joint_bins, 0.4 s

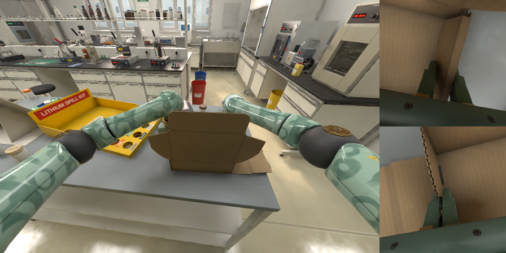R joints 94 10 -95 47 155 -132 -96, 540 -119 870, -49 -2 -87, -4 100 0, 2. L joints 83 22 -69 83 125 -130 -74, 530 105 891, -13 -3 -99, -4 100 -3, 20. Torso joints 259. Base. Head 6 39. Camera 184 9 1305, 77 8 -63, 11 -99 0

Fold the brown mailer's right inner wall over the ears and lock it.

128 128 128 128 128 128 128 0 129 128 127 128 128 128 129 23 128 128 128 128 128 128
